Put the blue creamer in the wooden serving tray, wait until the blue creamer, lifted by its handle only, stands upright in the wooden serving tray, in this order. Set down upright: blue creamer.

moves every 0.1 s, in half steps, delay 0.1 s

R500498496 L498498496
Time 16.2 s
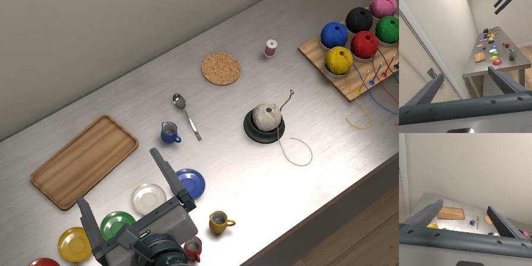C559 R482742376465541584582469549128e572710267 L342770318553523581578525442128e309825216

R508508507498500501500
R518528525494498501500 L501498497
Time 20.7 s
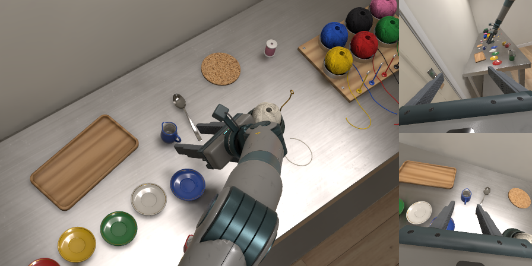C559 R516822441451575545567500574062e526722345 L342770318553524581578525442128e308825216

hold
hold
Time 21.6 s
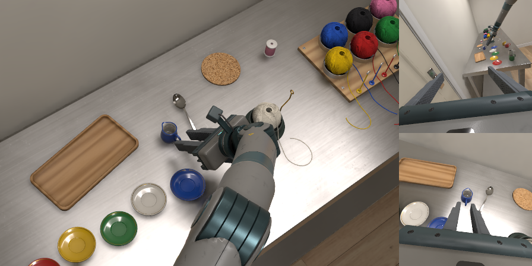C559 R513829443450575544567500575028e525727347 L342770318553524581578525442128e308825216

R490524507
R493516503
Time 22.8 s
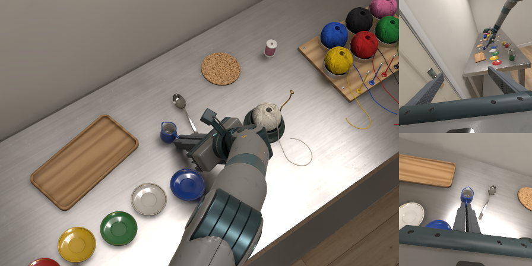C559 R511834445450575544567500574004e523733349 L342770318553524581578525442128e308825216

R496456495500502500500e491466500
R484426494500510500500e484426494
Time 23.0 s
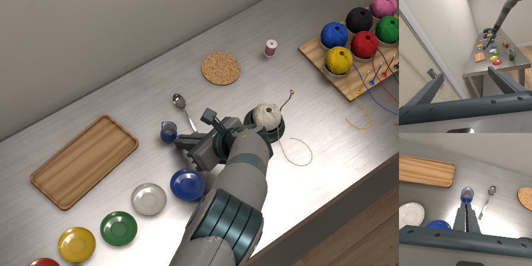C559 R511833445450575544567500574004e523732349 L342770318553524581578525442128e308825216

R467410491500520500500e476396487
R437414483500528500500e472380478
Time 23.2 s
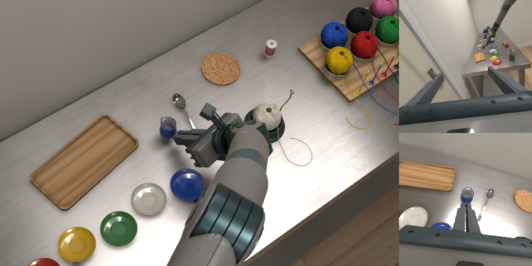C559 R509827445452575546569500572004e522727349 L342770318553524581578525442128e308825216

R409434476500534500500e472388473
R386460470500536500500e480414476
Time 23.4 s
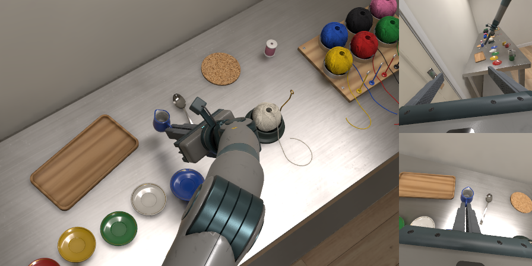C559 R504819444456574550575500566004e520716346 L342770318553523581578525442128e308825216

R376484466500536500500e499450478
R372504463498536501500
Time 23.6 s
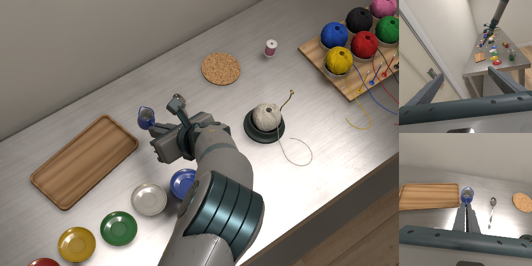C559 R494816442462574555582500557004e519708344 L342770318553523581578525442128e308825216

R374518462498536501500e558550488
R388532464498534501500e561594502
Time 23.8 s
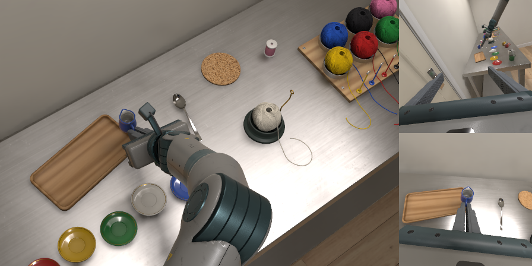C559 R482817439468575559588500547004e521706342 L342770318553523581578525442128e308825216

R408538473500530500500e540604514
R437540483503520501500e514586520
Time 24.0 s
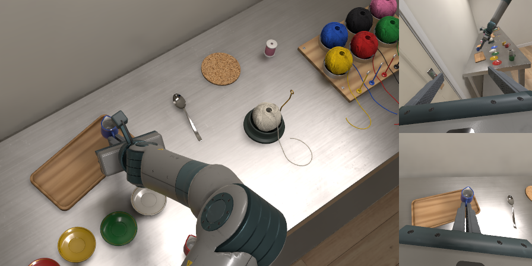C559 R473821436475575561592500538004e527712341 L342770318553524581578525442128e308825216

R459538488503512501500e495562522
R481524492
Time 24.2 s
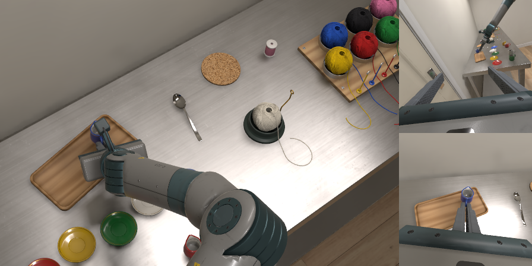C559 R467825435479575562595500532004e528720343 L342770318553524581578525442128e308825216

R492510493
hold
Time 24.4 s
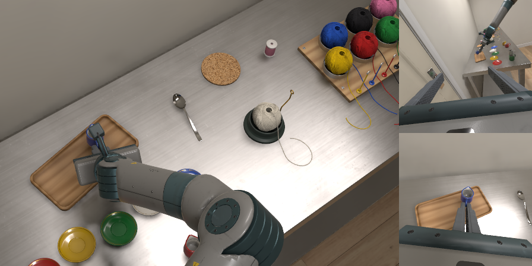C559 R466827434479575563595500531004e528724344 L342770318553524581578525442128e308825216

hold
hold
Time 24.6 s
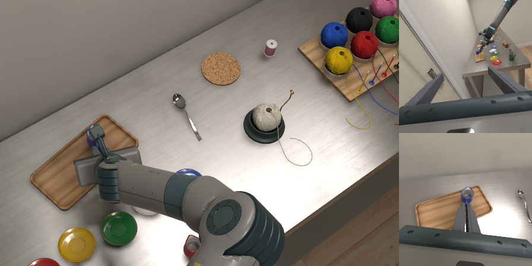C559 R466827434479575563595500531004e529725344 L342770318553524581578525442128e308825216

hold
R499506498
R499516498
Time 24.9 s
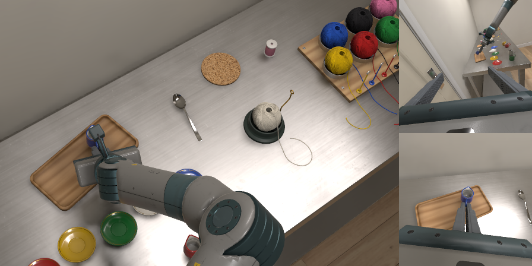C559 R465827434479575563595500531004e528725344 L342770318553524581578525442128e308825216

R497522499
R499522498
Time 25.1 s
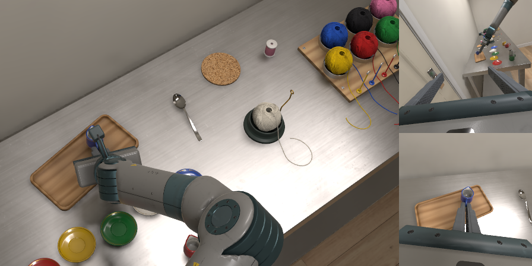C559 R465829434479575563595500531004e528725345 L342770318553524581578525442128e308825216

R499514498
R501510497
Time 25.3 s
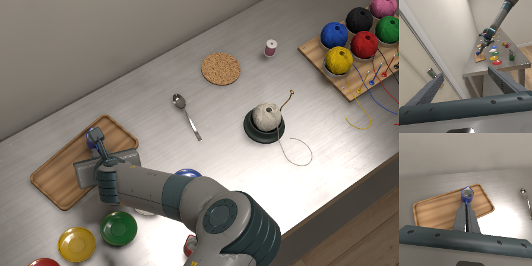C559 R465831434479575563595500531004e527727346 L342770318553524581578525442128e308825216

hold
hold
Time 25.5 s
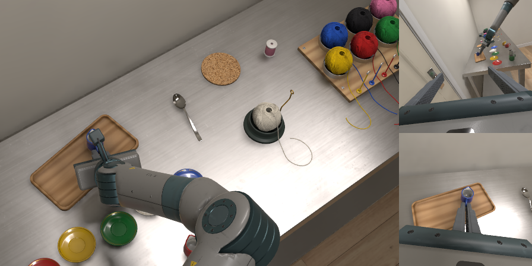C559 R465832435479575563595500531004e527728346 L342770318553524581578525442128e308825216

R499496498499500498500
hold
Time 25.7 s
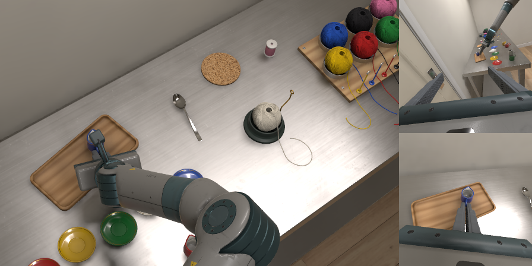C559 R465833434479575563595500531004e527728346 L342770318553524581578525442128e308825216

hold
hold
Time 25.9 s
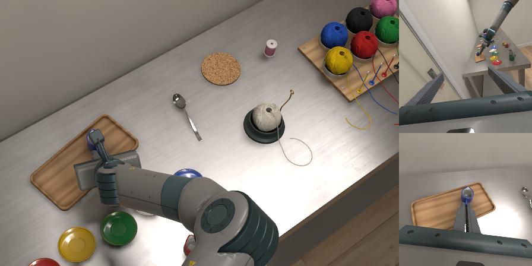C559 R465833435479575563595500531004e527727346 L342770318553524581578525442128e308825216

R501498497500500500526
hold
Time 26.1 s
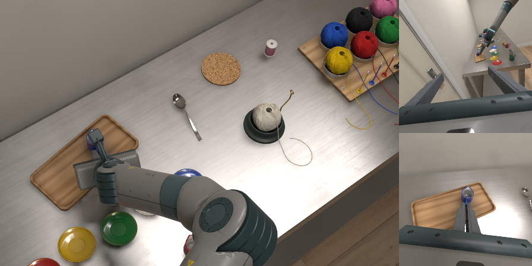C559 R465833435480575563595500531004e526727346 L342770318553524581578525442128e308825216

hold
R498496496
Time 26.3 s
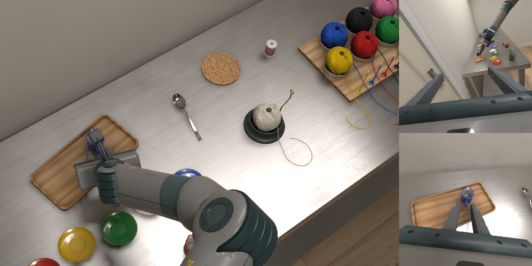C559 R465833435480575563595500531030e526727346 L342770318553524581578525442128e308825216

R501488493500500500510
R502474486
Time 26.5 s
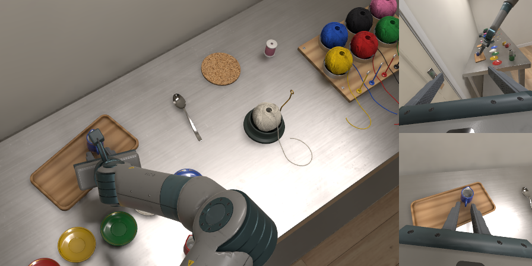C559 R465833435480575563595500531030e526727346 L342770318553524581578525442128e308825216

R508452474500500500525
R512430464e539470466
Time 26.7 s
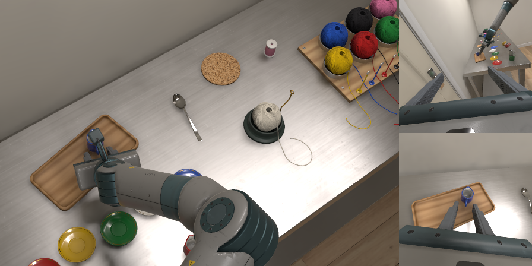C559 R465832434479575563595500531040e527726346 L342770318553524581578525442128e308825216

R514412456500500500531e547464458
R515400453e548454451
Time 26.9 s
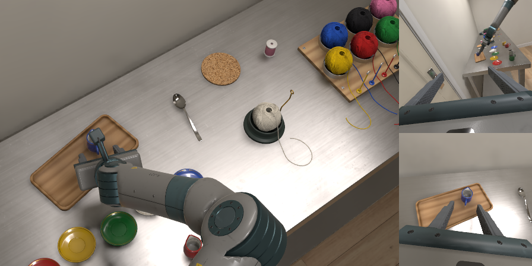C559 R466827431479575563595500531065e531724343 L342770318553523581578525442128e308825216

R514400454500500500533e538446453
R512410459e525446459
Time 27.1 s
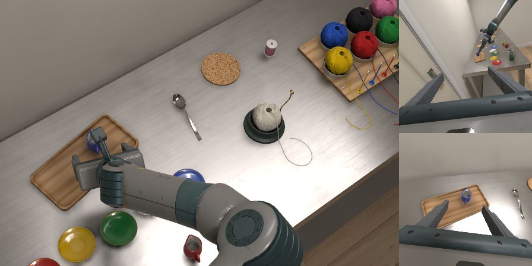C559 R468819428479575563595500531096e536721338 L342770318553523581578525442128e308825216

R510432469e512454470
R507460481e505468482
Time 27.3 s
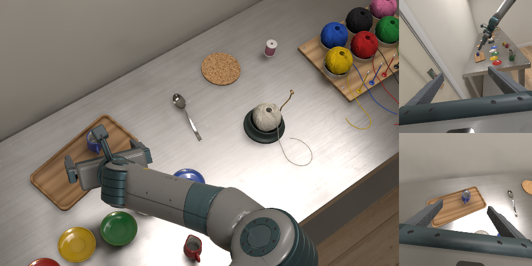C559 R469810424479575563595500531128e539716334 L342770318553523581578525442128e308825216

Re497482495
hold
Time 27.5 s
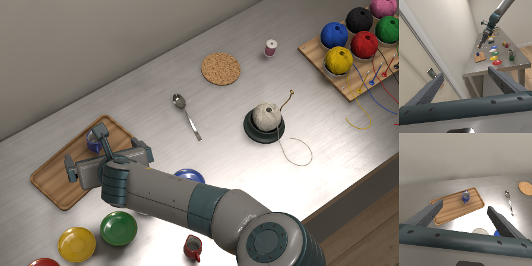C559 R469806422479575563595500531128e540713332 L342770318553523581578525442128e308825216

hold
hold
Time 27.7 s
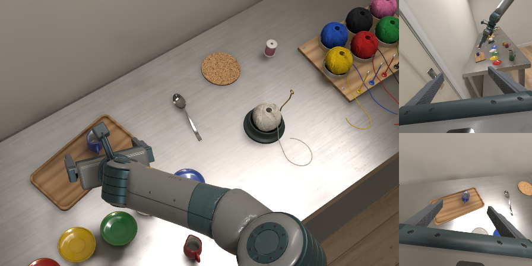C559 R469806422479575563595500531128e540713331 L342770318553524581578525442128e308825216

hold
hold
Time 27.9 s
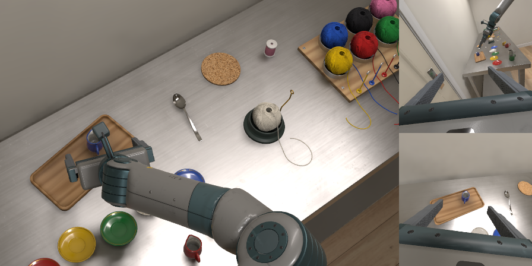C559 R470806422479575563595500531128e540712331 L342770318553524581578525442128e308825216

hold
hold
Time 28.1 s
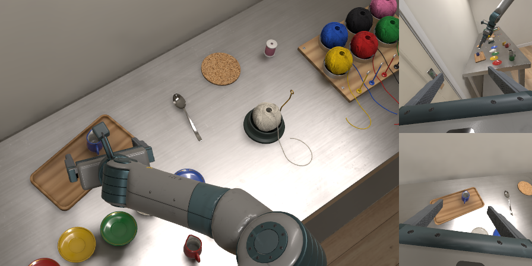C559 R470806422479575563595500531128e540712331 L342770318553524581578525442128e308825216

hold
hold
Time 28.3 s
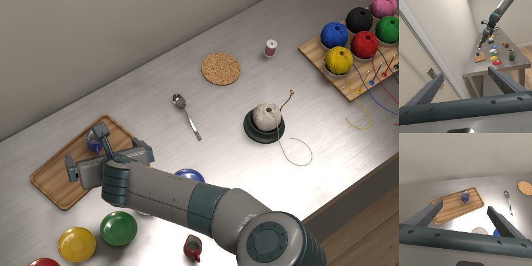C559 R470806422479575563595500531128e540712332 L342770318553524581578525442128e308825216

hold
hold
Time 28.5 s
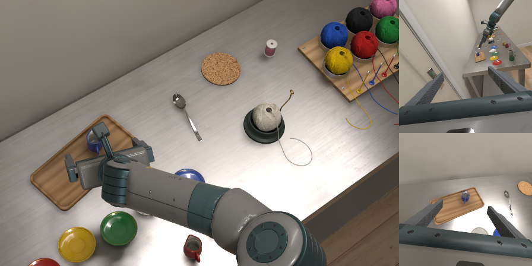C559 R470806422479575563595500531128e540712332 L342770318553524581578525442128e308825216

hold
hold
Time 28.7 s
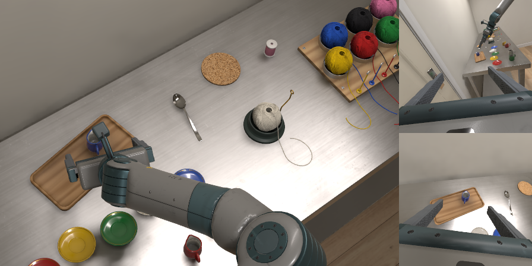C559 R470806422479575563595500531128e540712332 L342770318553524581578525442128e308825216

hold
hold
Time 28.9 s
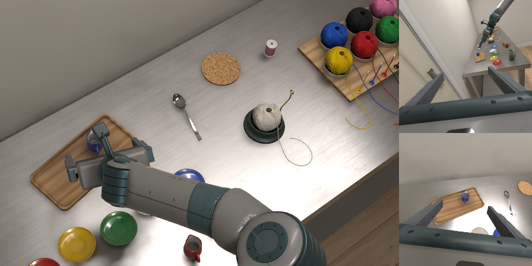C559 R470806422479575563595500531128e540712332 L342770318553524581578525442128e308825216

hold
hold
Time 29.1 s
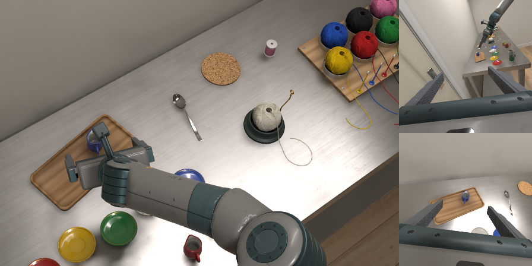C559 R470806422479575563595500531128e540712332 L342770318553524581578525442128e308825216

done
